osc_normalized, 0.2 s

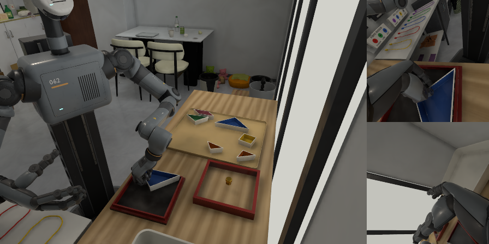R 551 -195 373, 4 98 17, 92 3 -39, 96, tips 17 -13 122, 29 106 123, 6 107 125, -18 107 121. L 401 89 37, -2 17 -99, 31 94 15, 1, tips 17 -37 123, 24 -55 124, 6 -54 124, -14 -43 56. Base. Camera 1044 -256 766, -64 56 -54, 67 74 -2

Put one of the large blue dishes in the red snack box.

[0.000, 0.000, 0.000, 0.000, 0.000, 0.000, -1.00, 0.000, 0.000, 0.000, 0.000, 0.000, 0.000, 0.000, 0.000, 0.000, 0.000, 0.000, 0.000, -0.001, -0.002, -0.003, -0.012, 0.009, 0.000, 0.91, -0.002, 0.009, -0.005, 0.001, -0.014, 0.000, 0.000, -0.009, -0.005, 0.000, 0.000, 0.000, 0.000, 0.000, 0.000]
